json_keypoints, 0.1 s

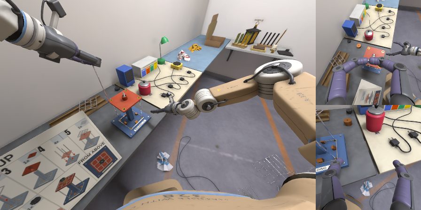R 529 -146 81, 73 29 -61, 37 -93 0, 126, tips 0 -72 146, 0 71 147. L 484 111 398, 62 -35 -70, -51 -86 -2, 0, tips 0 8 129, 0 -7 129. Base. Camera 101 -19 556, 68 -16 -72, -23 -97 0
{"right": {"points": [441.3, -181.4, 154.2, 502.3, -78.3, 80.8, 556.3, -213.8, 80.4], "thumb": [0.0, -71.6, 146.3], "index": [0.0, 70.9, 147.0]}, "left": {"points": [409.9, 153.0, 482.1, 479.0, 102.4, 397.4, 489.2, 119.6, 397.8], "thumb": [0.0, 8.5, 129.0], "index": [0.0, -7.2, 129.5]}, "base": [0.0, 0.0, 0.000]}

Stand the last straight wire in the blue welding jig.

{"right": {"points": [441.2, -181.2, 154.3, 502.1, -78.0, 80.9, 556.3, -213.7, 80.6], "thumb": [0.0, -72.5, 146.3], "index": [0.0, 70.6, 147.1]}, "left": {"points": [398.6, 123.8, 476.8, 466.1, 70.9, 392.3, 477.0, 87.7, 392.9], "thumb": [0.0, 5.4, 127.0], "index": [0.0, -1.7, 126.7]}}
